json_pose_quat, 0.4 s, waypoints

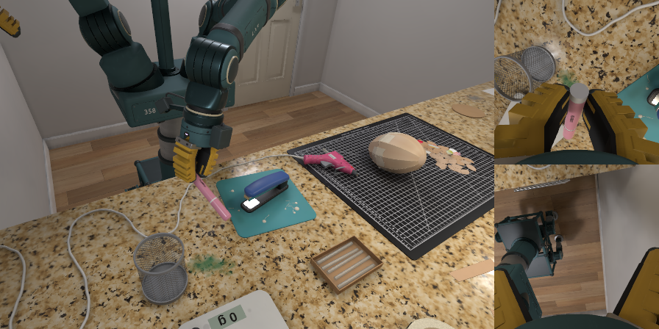R 363 -432 361, 0 0 -100, 0 -100 0, 87. L 636 -156 168, 10 -26 -96, -37 89 -28, 14. Camera 1050 -309 520, -67 43 -61, 51 86 5
{"right": {"position": [0.363, -0.432, 0.361], "rotation": [0.000, 1.000, 0.000, 0.000], "gripper": 0.087}, "left": {"position": [0.636, -0.156, 0.168], "rotation": [0.026, -0.192, 0.971, -0.137], "gripper": 0.014}}

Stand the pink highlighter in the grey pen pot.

{"left": {"position": [0.662, -0.188, 0.207], "rotation": [-0.095, -0.349, 0.900, -0.242], "gripper": 0.010}}
